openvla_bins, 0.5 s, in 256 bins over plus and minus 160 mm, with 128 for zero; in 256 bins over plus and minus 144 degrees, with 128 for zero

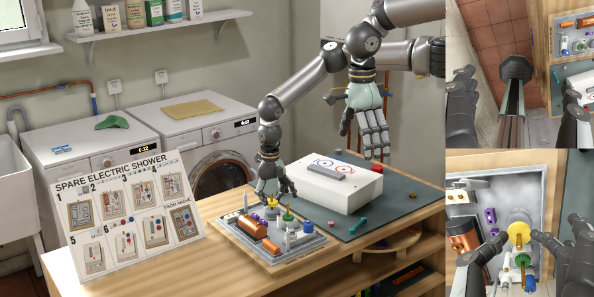R 162 166 1690, 7 92 39, 85 -26 46, 33, tips 0 -27 145, 23 78 144, 0 24 147, -23 78 145. L 322 -19 1204, 7 92 38, -29 -35 89, 126, tips 0 76 145, 23 -74 147, 0 -74 147, -23 -74 147. Base. Camera 903, -6 -92 -38

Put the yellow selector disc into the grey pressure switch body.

129 142 134 128 128 128 64 128 122 129 128 128 128 128 137 130 128 128 128 128 128 128 128 128 128 255 128 128 128 128 128 128 128 128 128 128 128 128 128 128 128
